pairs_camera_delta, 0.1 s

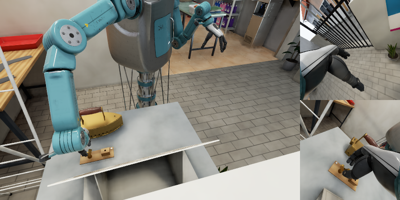R -258 197 629, 1 77 64, -25 -62 74, 28, tips 15 26 125, 21 69 125, 4 69 125. L 379 -314 950, 1 76 65, -87 -31 37, 96, tips 15 12 123, 21 -106 124, 4 -106 125. Base. Camera 618, -1 -76 -65

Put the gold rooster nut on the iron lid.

R: position x=+0 y=+14 z=+12 rotation rx=-0.1 ry=-0.1 rz=+0.0 grip=-9 thumb thumb_x=+0 thumb_y=+5 thumb_z=+0 index index_x=+0 index_y=-5 index_z=+0 middle middle_x=+0 middle_y=-5 middle_z=+0 | L: position x=+0 y=+0 z=+0 | base forward=+0 left=+0 turn_left=+0.0
